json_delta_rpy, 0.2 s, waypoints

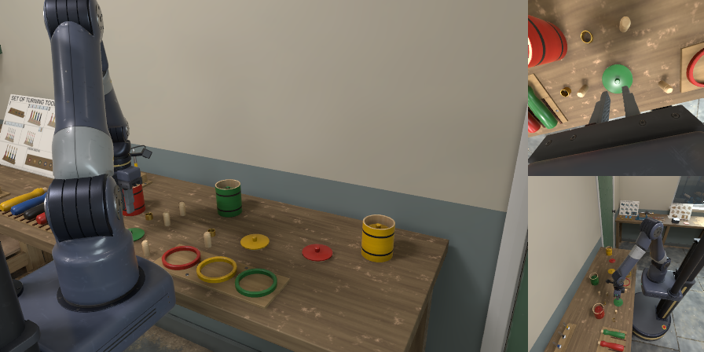R 354 254 895, -1 1 -100, 0 -100 -1, 25. Base. Camera -388 -658 1432, 79 49 -38, 51 -86 -4

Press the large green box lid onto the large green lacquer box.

{"arm": {"position": {"x": -3.3, "y": -3.7, "z": -15.6}, "rotation": {"roll": -0.2, "pitch": 0.2, "yaw": 0.0}}, "base": {"forward": 0.0, "left": 0.1, "turn_left": 0.0}}
